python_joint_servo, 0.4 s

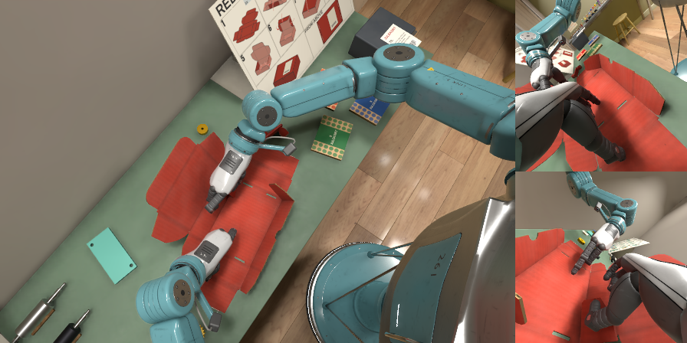R joints 72 30 -70 82 104 -45 -49, 563 -21 39, 7 34 -94, 18 92 34, 29, tips 16 17 107, 16 78 107, 6 44 74. L joints 68 30 -59 86 88 -74 -51, 519 84 13, 1 -1 -100, 7 100 -1, 66, tips 16 9 122, 15 -100 125, 6 -44 74. Torso joints 223. Base. Camera 417 109 770, 13 -29 -95, -91 -42 0
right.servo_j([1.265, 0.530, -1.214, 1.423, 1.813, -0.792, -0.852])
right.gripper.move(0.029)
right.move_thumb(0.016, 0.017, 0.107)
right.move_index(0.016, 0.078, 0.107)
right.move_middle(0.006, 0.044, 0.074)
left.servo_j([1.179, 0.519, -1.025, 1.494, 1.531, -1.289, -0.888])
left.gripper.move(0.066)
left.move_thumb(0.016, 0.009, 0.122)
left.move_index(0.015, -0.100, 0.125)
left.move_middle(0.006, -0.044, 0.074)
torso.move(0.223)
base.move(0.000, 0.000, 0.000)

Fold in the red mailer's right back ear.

right.servo_j([1.323, 0.655, -1.204, 1.587, 1.815, -0.855, -0.750])
right.gripper.move(0.030)
right.move_thumb(0.016, 0.016, 0.106)
right.move_middle(0.006, 0.043, 0.074)
left.servo_j([1.164, 0.520, -1.037, 1.483, 1.513, -1.278, -0.890])
left.gripper.move(0.051)
left.move_thumb(0.020, 0.007, 0.123)
left.move_index(0.016, -0.090, 0.127)
